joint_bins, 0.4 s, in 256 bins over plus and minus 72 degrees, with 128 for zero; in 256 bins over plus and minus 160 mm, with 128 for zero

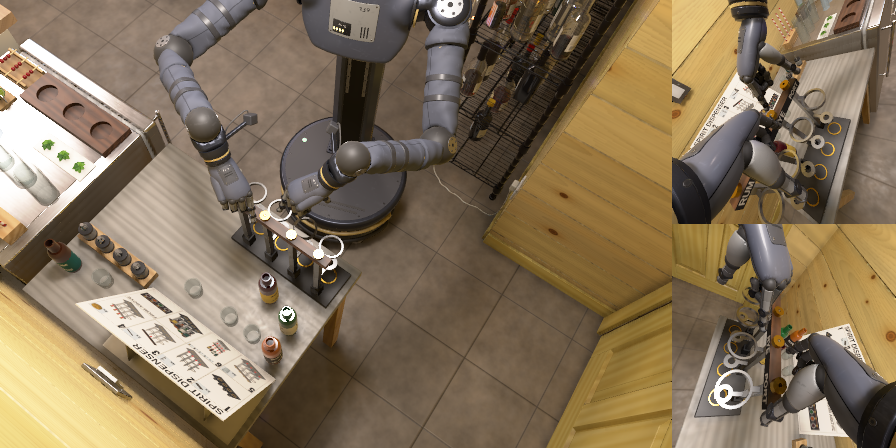R joints 72 35 -58 84 75 -73 -4, 631 -128 286, 0 0 -100, 69 73 0, 70, tips 15 -12 123, 15 102 125, 6 43 74, -10 40 66, -21 39 60. L joints 61 13 -39 84 60 -88 -13, 597 12 285, 0 0 -100, -48 88 0, 71, tips 15 12 123, 15 -104 124, 6 -44 74, -10 -40 66, -21 -39 60. Torso joints 739. Base. Camera 1161 194 1463, -41 -7 -91, -26 96 4

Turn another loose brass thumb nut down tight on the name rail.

126 129 127 138 125 127 137 188 128 128 128 128 128 128 128 128 128 128 128 128 128 128 128 133 121 126 114 127 132 124 189 128 128 128 128 128 128 128 128 128 128 128 128 128 128 128 128 128 128 128
